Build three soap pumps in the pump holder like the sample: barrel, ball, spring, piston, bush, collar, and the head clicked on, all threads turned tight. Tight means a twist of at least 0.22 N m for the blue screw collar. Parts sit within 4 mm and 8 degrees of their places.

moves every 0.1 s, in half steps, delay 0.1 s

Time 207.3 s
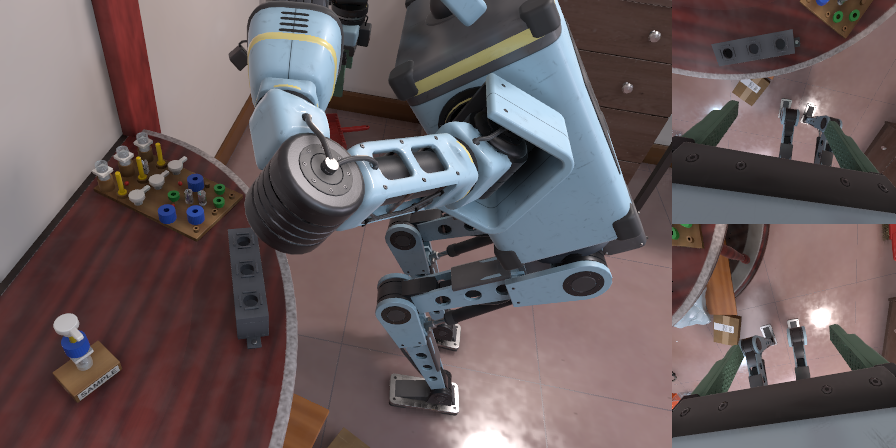C544 R516641501500600500517500598110e518600578 L497629427500600501517499599110e502589351

hold
B500500503
B499500509
B498499518
B497498527
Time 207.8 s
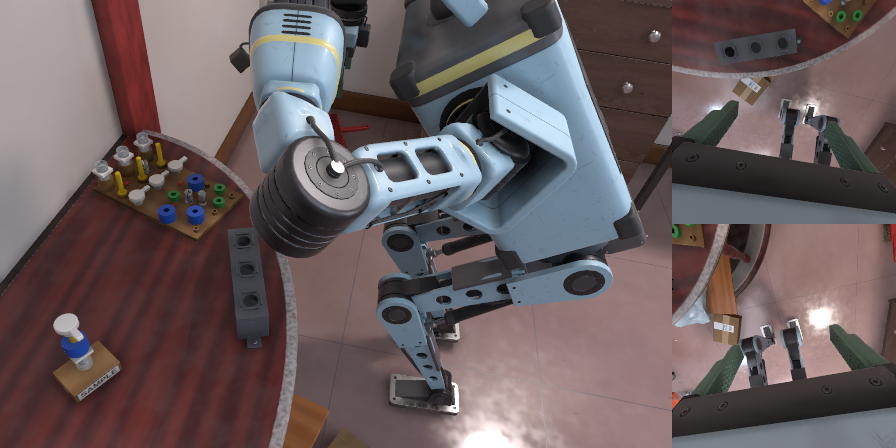C544 R515641500500600500515500599110e517600577 L498629426500600501515499599110e503589350

B497498536
B496497545
B495497552
B494497558
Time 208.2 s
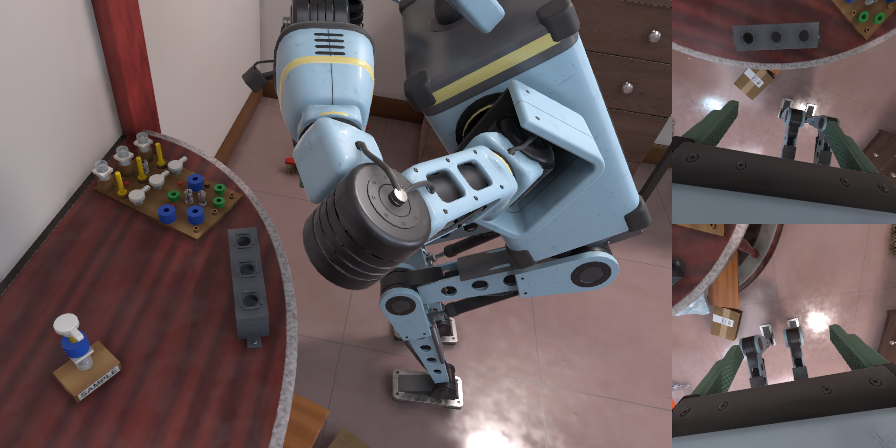C544 R513641490500600500503500600110e507600568 L504629414500600501503499600110e518589341

B494496564
B494496570
B494496573
B493495576
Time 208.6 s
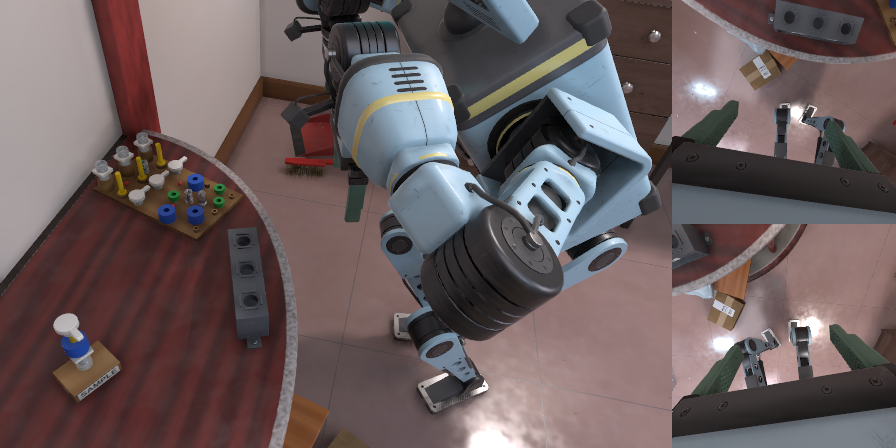C544 R512641474500600500483500599110e491600549 L519629398500600501483499598110e545589329

B493495578
B493495579
B492496580
B492496579
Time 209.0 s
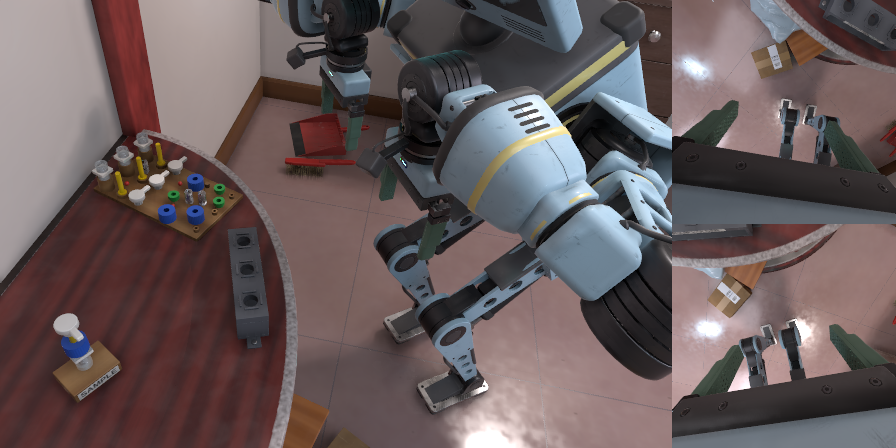C544 R515641454500600500460500592110e476600523 L540629382500600501459499591110e582589322

B493495576
B494495573
B494496568
B494497563
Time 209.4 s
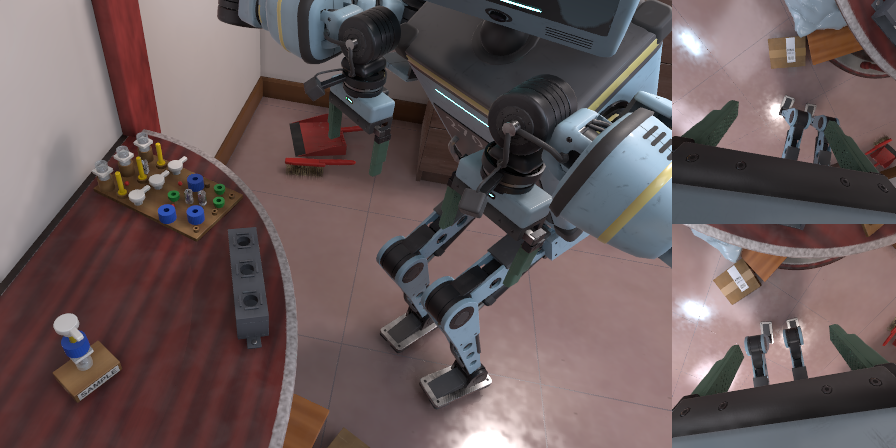C544 R522641437500600500440500580110e469600494 L563629372500600501439499580110e619589324

B495497557
B495497551
B496497543
B497498535
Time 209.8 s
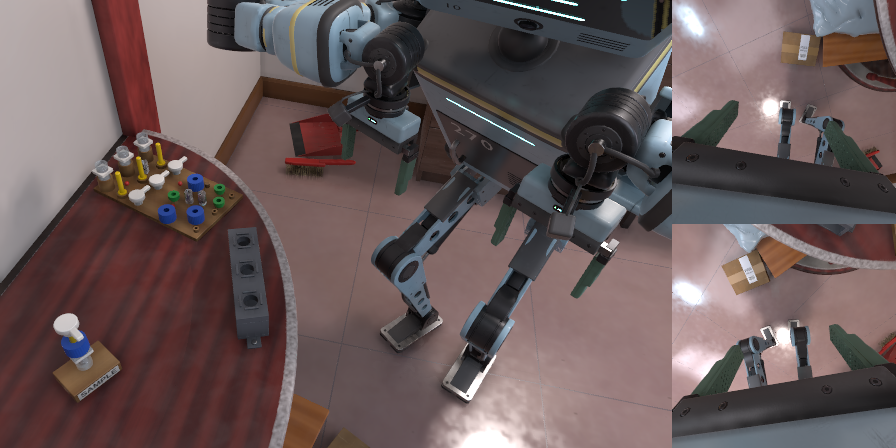C544 R530641425500600500427500568110e468600471 L582629369499600501427499568110e646589331

B498499526
B498499517
B499499508
hold
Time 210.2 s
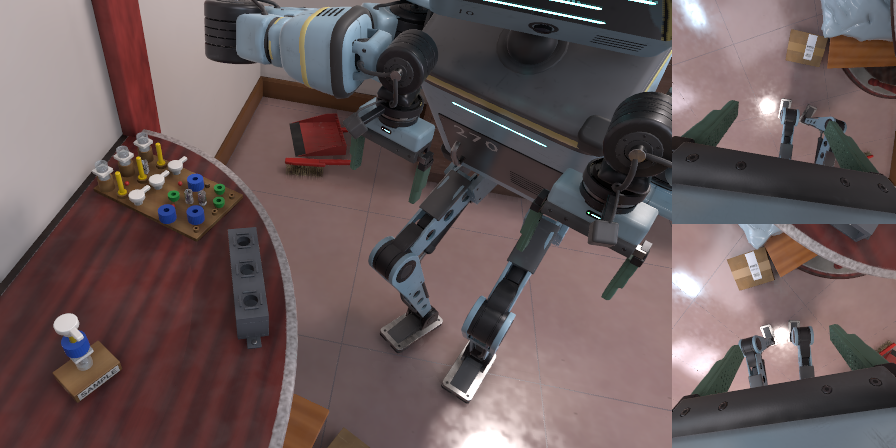C544 R534641421500600500422500563110e469600460 L589629368499600501422499563110e658589336

hold
hold
hold
R486504508
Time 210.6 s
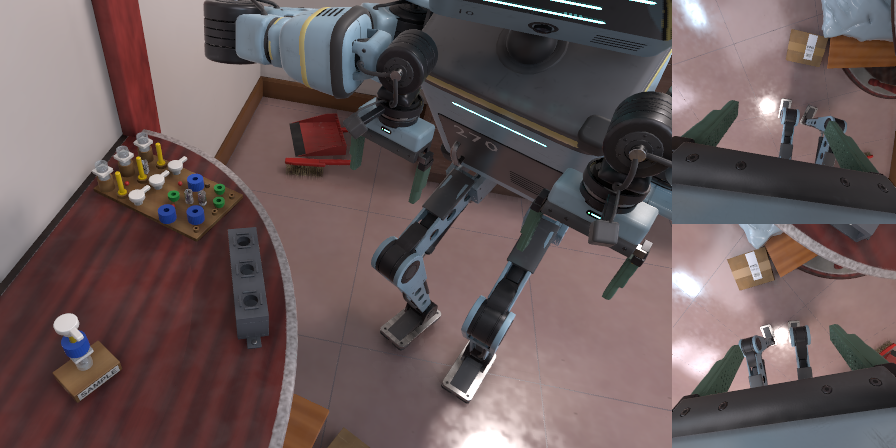C544 R534641421500600500422500563110e468600460 L589629368499600501422499563110e658589336

R467508520500502500500
R440512534
R418518547500504500500
R402522556500504500500
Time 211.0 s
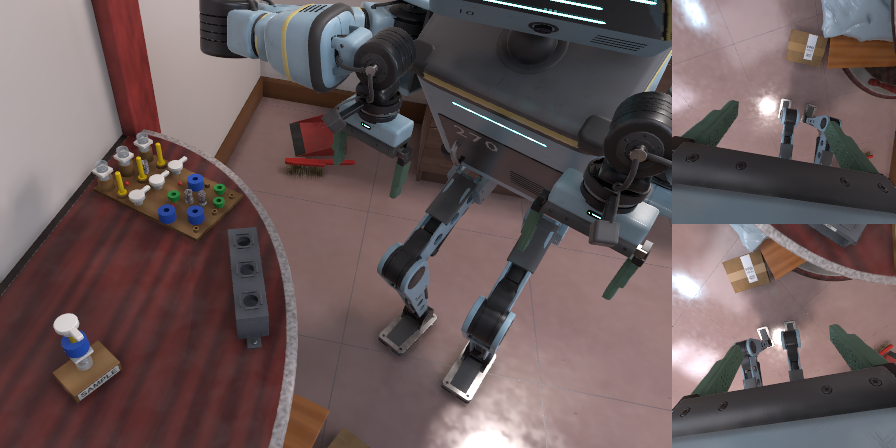C544 R524643426500600500423500564110e465603469 L589629368499600501422499563110e658589336

R396522558500504500500
R396522558500504500500
R397522560501504502500
R397522560501504502500
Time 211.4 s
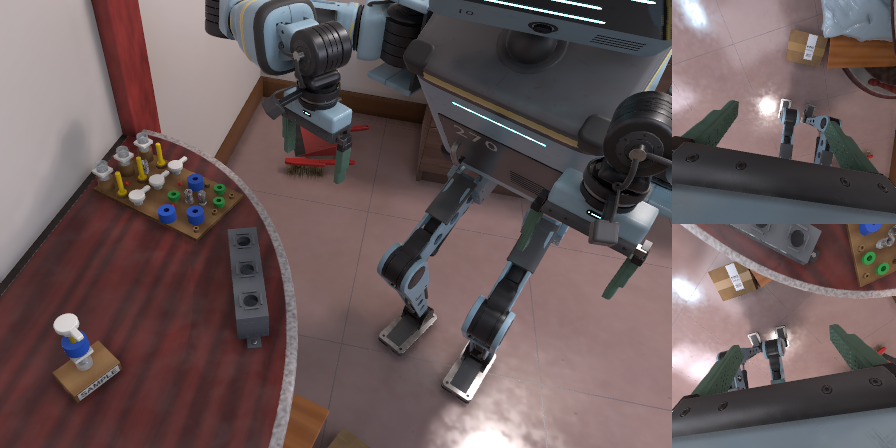C544 R501648439501600499425501566110e461609500 L589629368499600501422499563110e658589336

R396522558501506502500
R393524557
R395524556501504502500
R396522558500504500500
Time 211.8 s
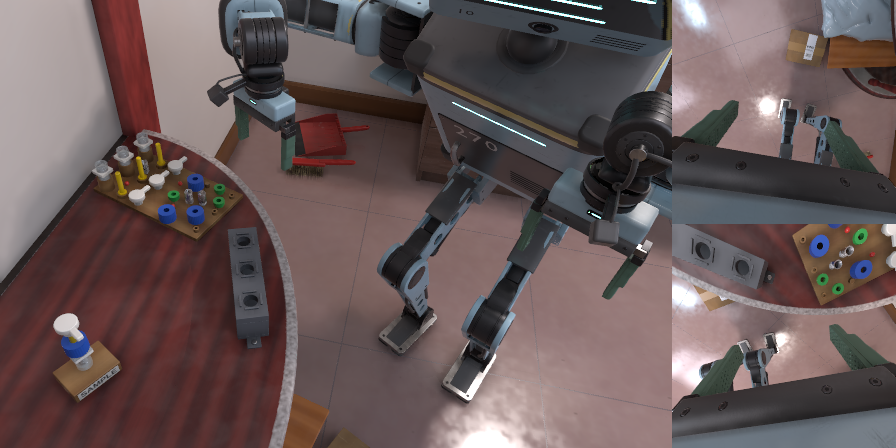C544 R478654452500600500428501569110e467611526 L589629368499600501422499563110e658589336

R396522558500504500500
R394522559501504502500
R396522558501504502500
R399522555501504502500
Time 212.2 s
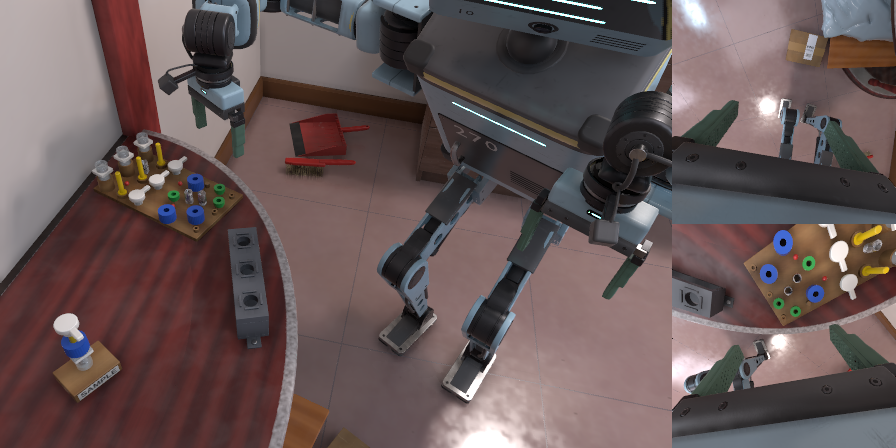C544 R454659466501600500430501571110e474611539 L589629368499600501422499563110e658589336

R408520549501504502500
R432516535
R459510521500502500500
R480504508
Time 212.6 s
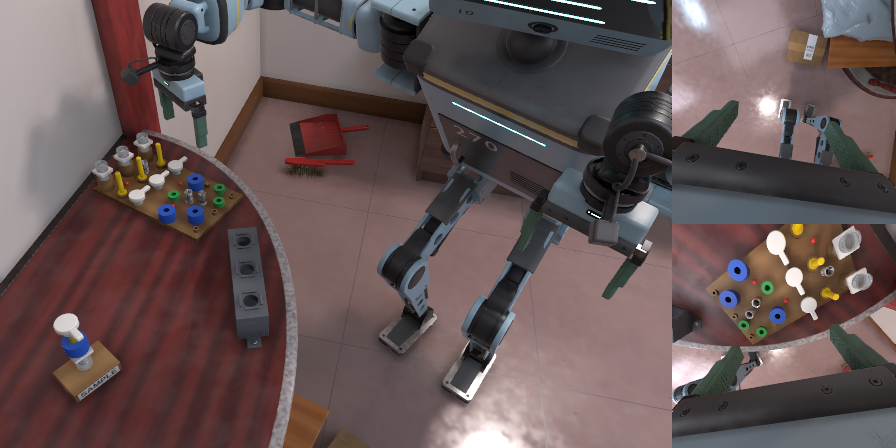C544 R437663476501600500432501573110e476610542 L589629368499600500422499563110e658589336

hold
R500500500501500502500
R502500499
hold
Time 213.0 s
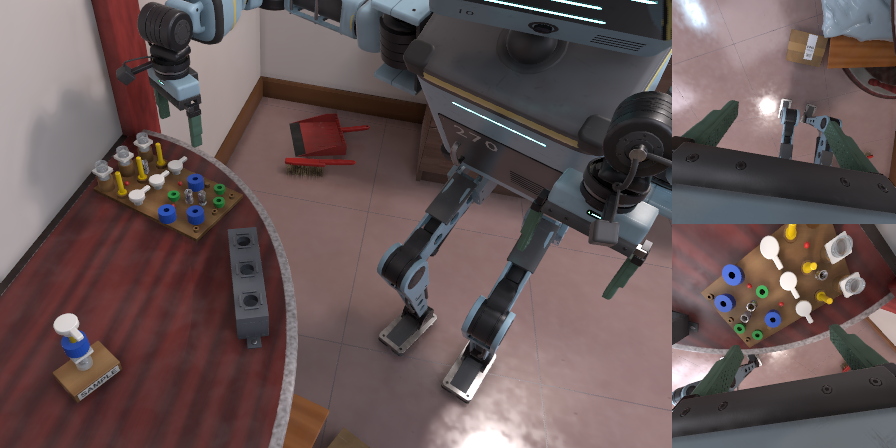C544 R435663477500600500432500573110e476610542 L589629368499600500422499563110e658589336

hold
hold
R491504506500500500460
R479510513500502500460
R460520524500504500460
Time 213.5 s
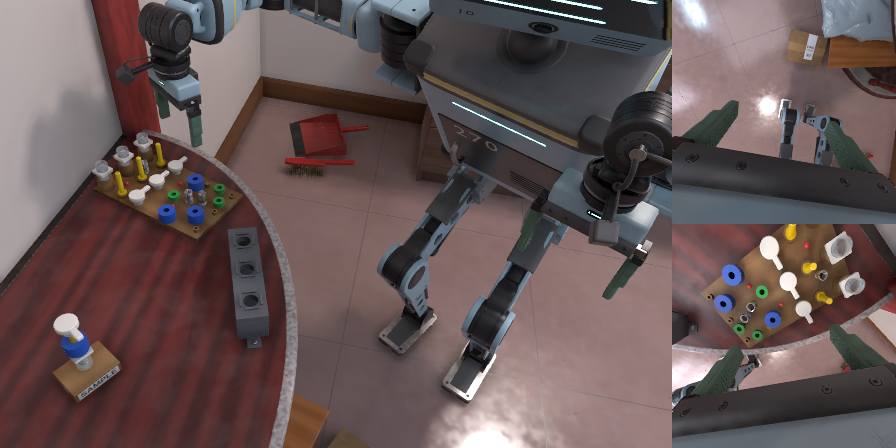C544 R435663477500600500432500573106e476610542 L589629368499600500422499563110e658589336

R445528535500506500460
R433536543500506500460
R427538548500506500473
R428536548500506500500
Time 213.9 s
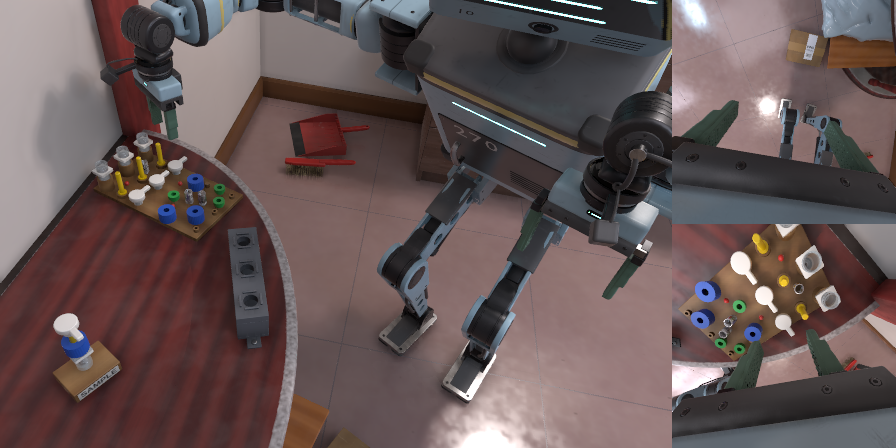C544 R423669484500600500435500576049e475611541 L589629368499600500422499563110e658589336

R438532539501506502500
R457522528501504502500
R474512517
R488506507
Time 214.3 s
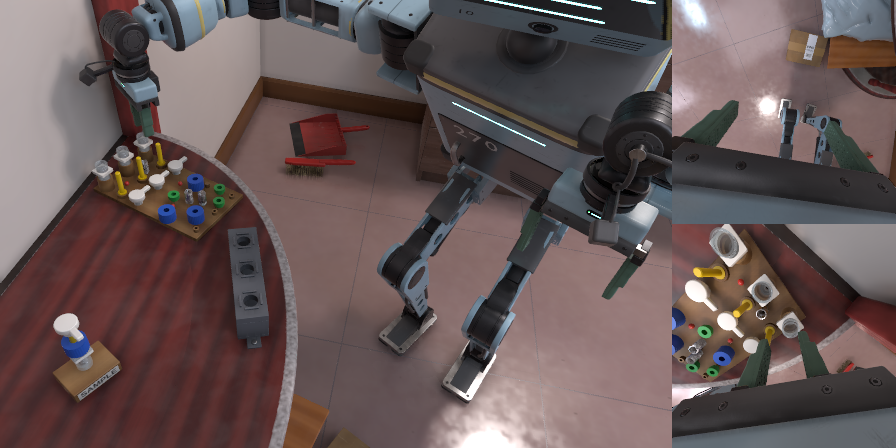C544 R410676493501600500438500579036e473613537 L589629368499600500422499563110e658589336

hold
R500500500500502500500
hold
R500502500
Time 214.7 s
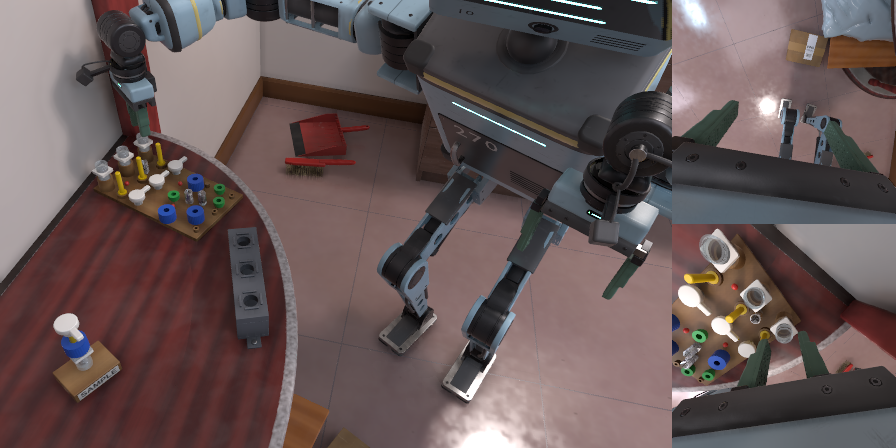C544 R409677494500600500439500579036e472614537 L589629368499600500422499563110e658589336

R500516500
R500530500
R500532500
R500528500
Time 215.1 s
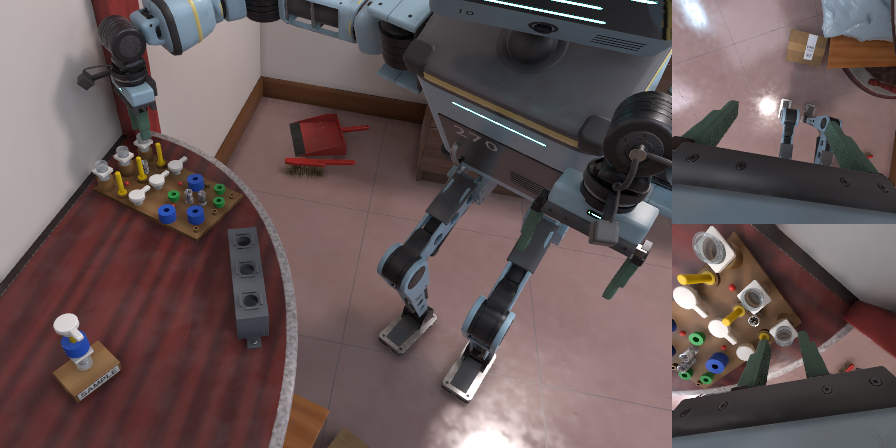C544 R409679494500600500439500579036e472614536 L589629368499600500422499563110e658589336

R500516500
hold
hold
R500500500500500500485
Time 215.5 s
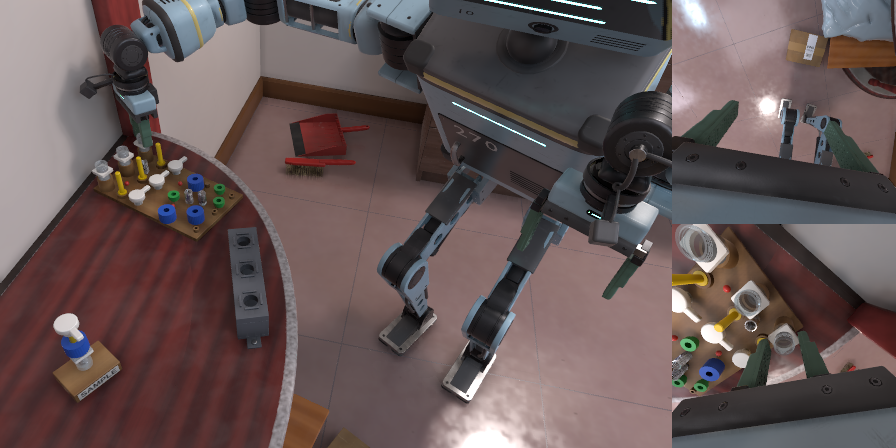C544 R409684494500600500439500579036e472615536 L589629368499600500422499563110e658589336

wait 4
R500500500500500500497
hold
hold
R500484500
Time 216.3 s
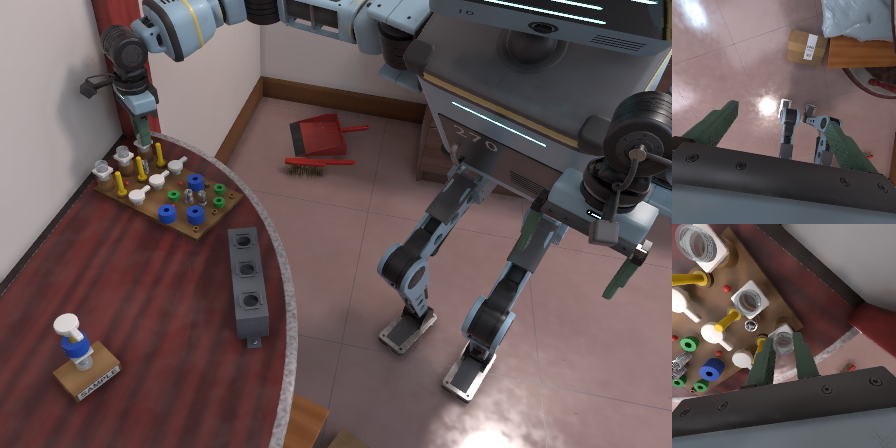C544 R409684494500600500439500579023e472615536 L589629368499600500422499563110e658589336

R500464500
R499434498
R502412495
R518410474500496500500
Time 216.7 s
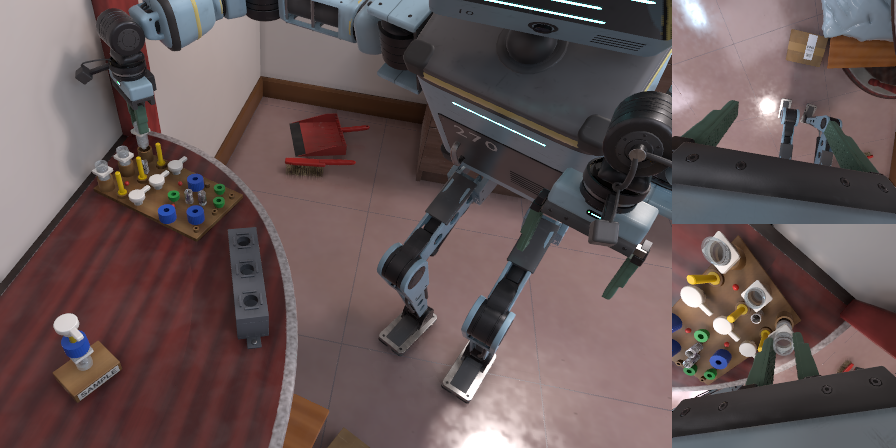C544 R409676494500600500439500579023e472614537 L589629368500600500422499563110e658589336

R533422448500490500500
R550454425500486500500
R561488409500482500500
R565504403502480499500
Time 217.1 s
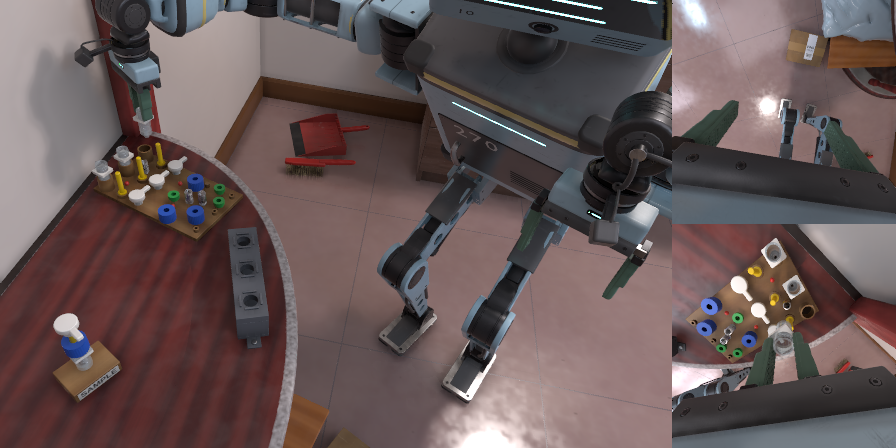C544 R417660481500600500432500574023e472612536 L589629368500600500422499563110e658589336

R567506403500482500500e480504465
R567506403499482498500
R567506403499482498500
R565508403499482498500
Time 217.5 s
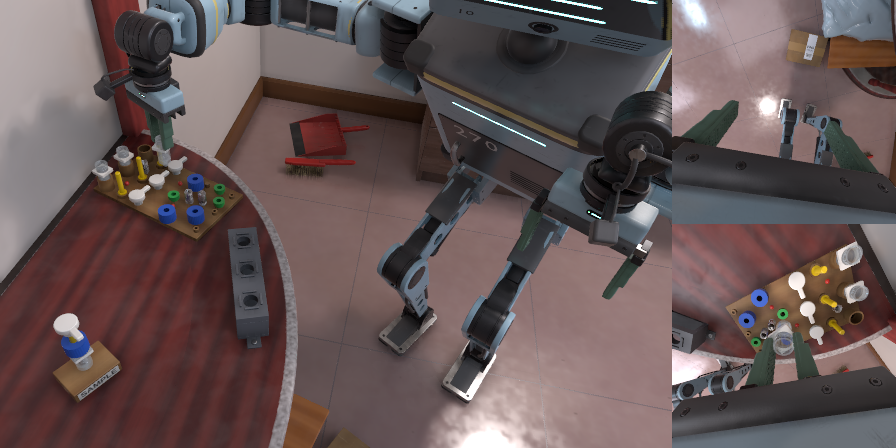C544 R430660462500600500424500564023e468614528 L589629368500600500422499563110e658589336

R565506403497482499500
R566506405500480500500e480510433
R566506405500480500500e481506426
R565506403500482500500
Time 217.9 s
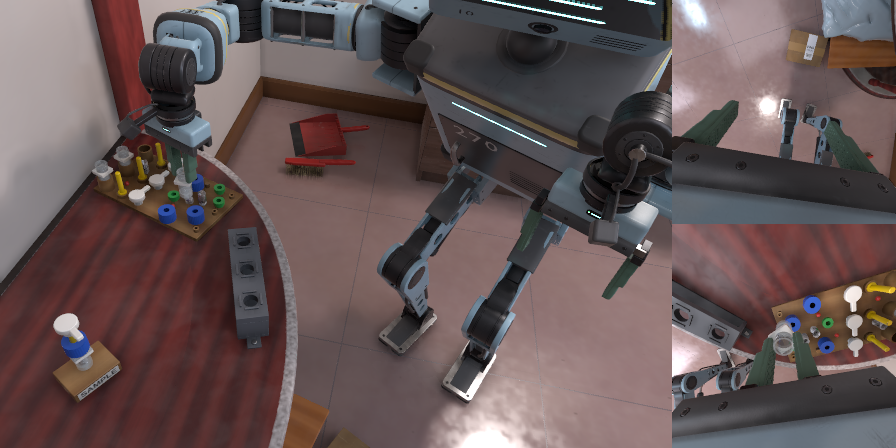C544 R447662438500600501414500551023e463617515 L589629368500600500422499563110e658589336

R565506403499482498500
R565506403497482499500
R565506403498482501500
R565506403500482500500
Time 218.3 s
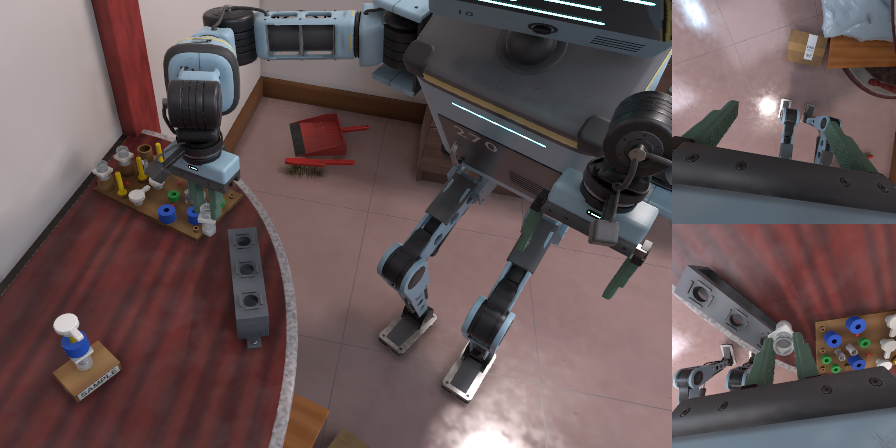C544 R461664416500600500408500539023e461620495 L589629368500600500422499563110e658589336

R564506406500482500500e513504402
R561506409500482500500e518498409
R556504418498484501500
R540502439498488501500
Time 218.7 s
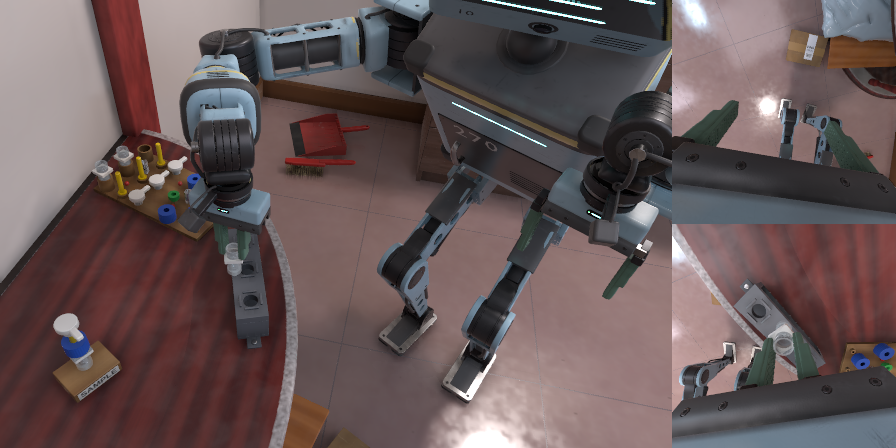C544 R475665395500600500403500525023e464621473 L589629368500600500422499563110e658589336

R523502465500494500500
R511502485
hold
hold
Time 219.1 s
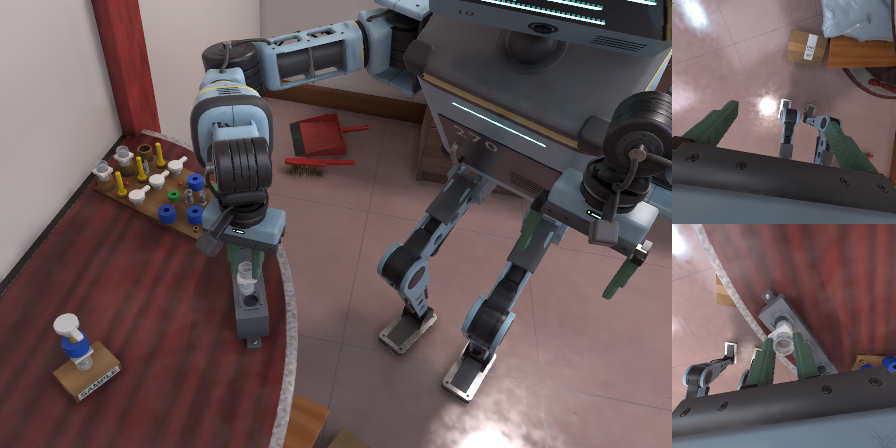C544 R480665388500600501402500521023e467621463 L589629368500600500422499563110e658589336

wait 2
R500508500
R503516501
R503524503500498500500
R503528503
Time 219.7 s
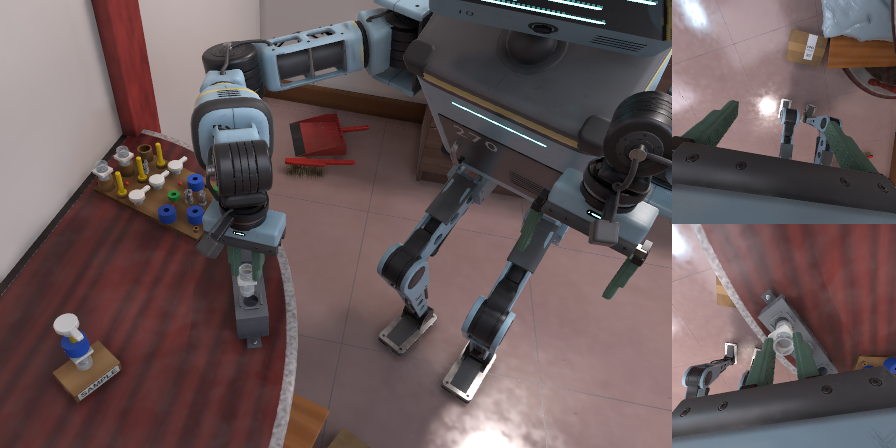C544 R480667388500600500402500522023e467622464 L589629368499600500422499563110e658589336

R505526502
R504520500
R502514499
R500510500
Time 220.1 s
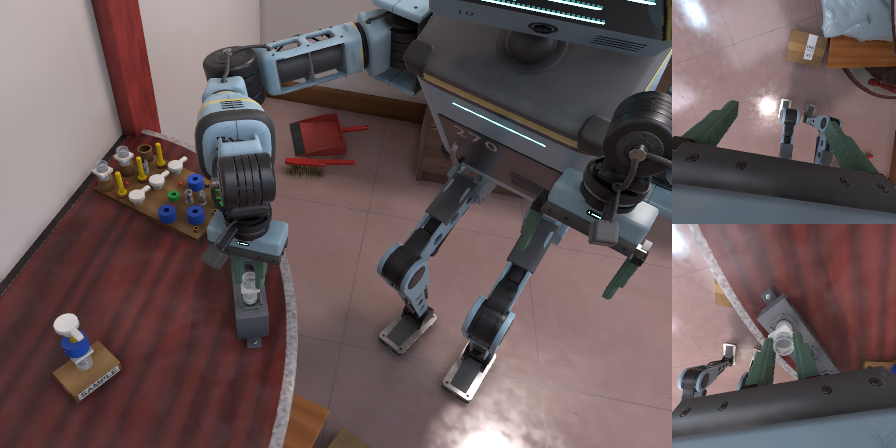C544 R481673389500600500402500521023e467625464 L589629368499600500422499563110e658589336

R500508500
R500508500
hold
hold
R501500502
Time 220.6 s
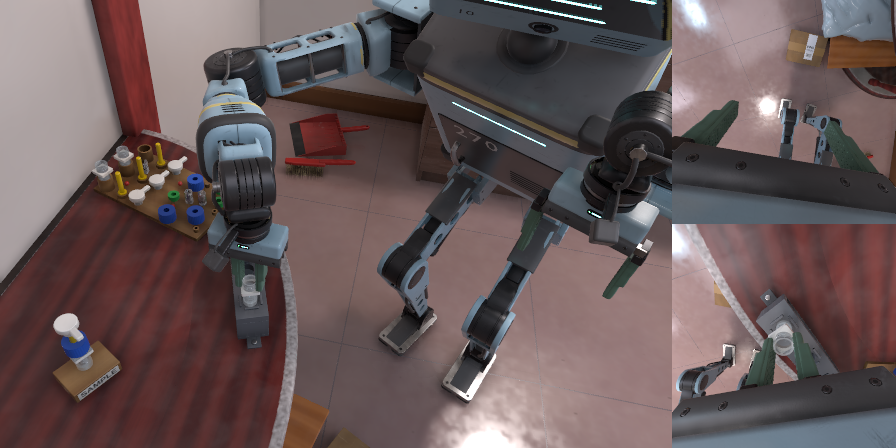C544 R481674389500600500402500521023e467626464 L589629368499600500422499563110e658589336

R501494502
hold
R500498500
R500506500
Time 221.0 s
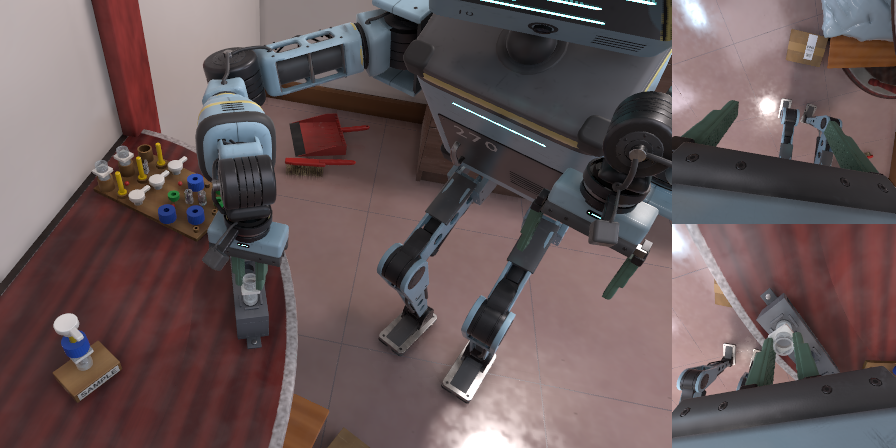C544 R481673389500600500402500521023e467626464 L589629368500600501422499563110e658589336

R500512500
hold
hold
hold
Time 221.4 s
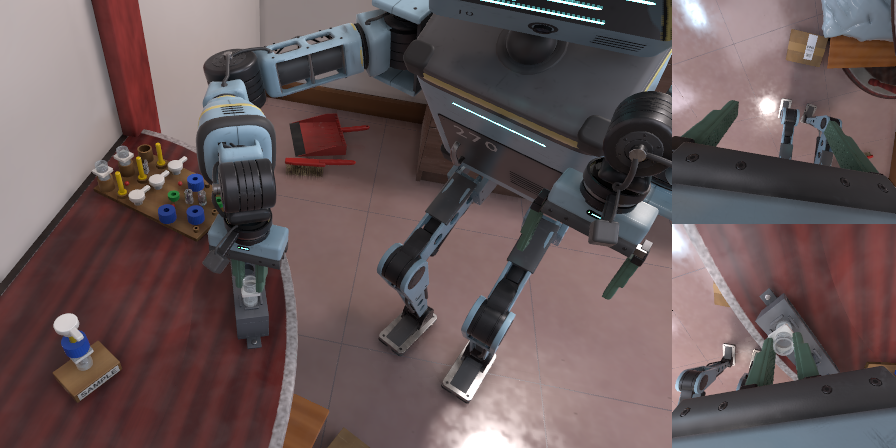C544 R481675389500600500402500521023e467626465 L589629368499600500422499563110e658589336

R500512500
R500524500
R500530500
R500528500
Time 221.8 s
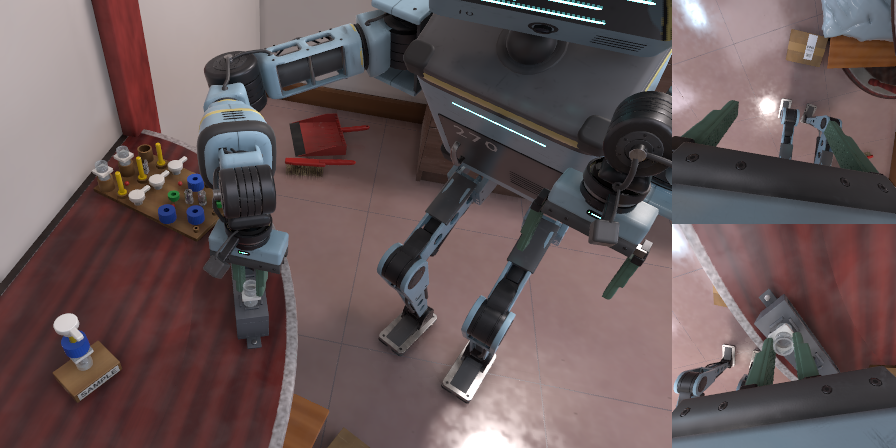C544 R481678389500600500402500521023e467628465 L589629368499600500422499563110e658589336

R500522500e501504502
R500516500e500500504
R501510502
R501510502
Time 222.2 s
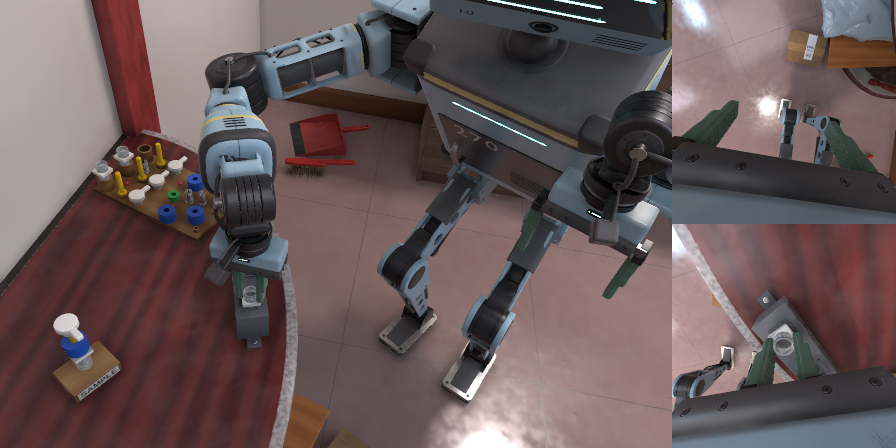C544 R481682389500600500402500521023e468629465 L589629368499600500422499563110e658589336

hold
hold
R500508500
R498506501
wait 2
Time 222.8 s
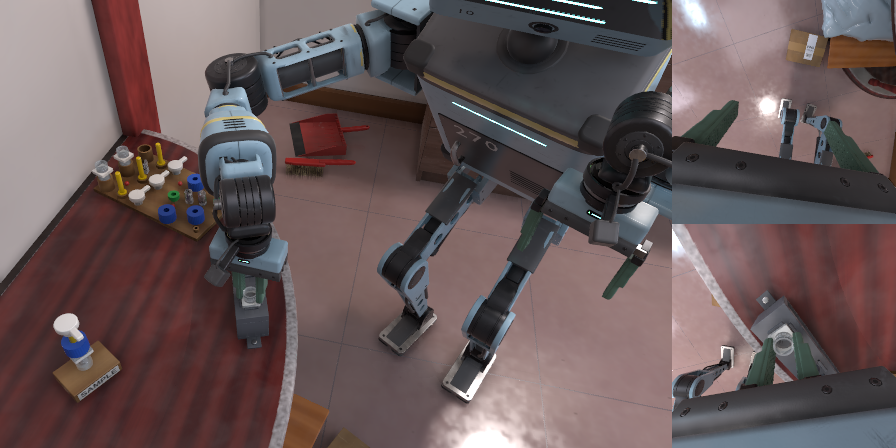C544 R481682389500600500402500521023e468629465 L589629368500600501422499563110e658589336

R500500500
R500502500
R500504500
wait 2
R500502500499500498510
hold
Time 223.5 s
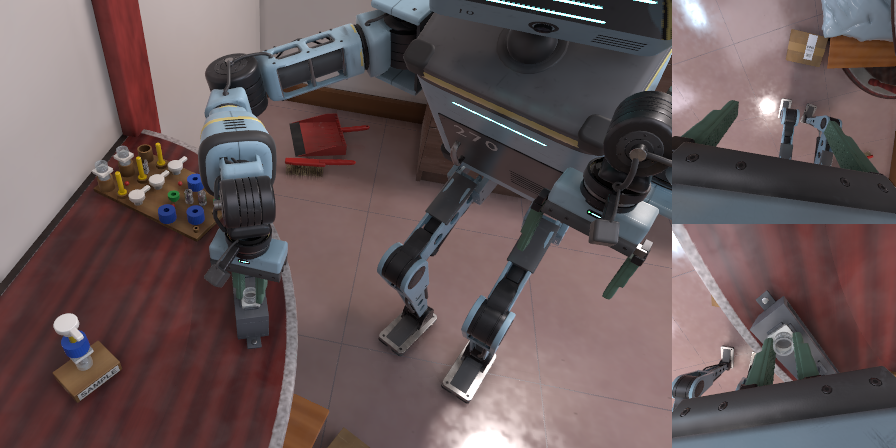C544 R481683389500600500402500521023e468629465 L589629368499600500422499563110e658589336

R500502500
hold
R500490500
R500474500
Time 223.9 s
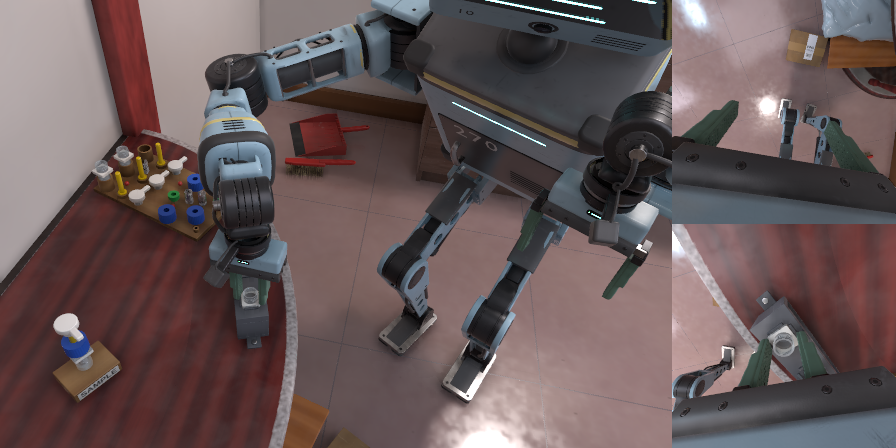C544 R481683389501600500402501521033e468629465 L589629368499600500422499563110e658589336

R500448500
R498416501
R483406517501506502503
R460422546501518502500e480460542
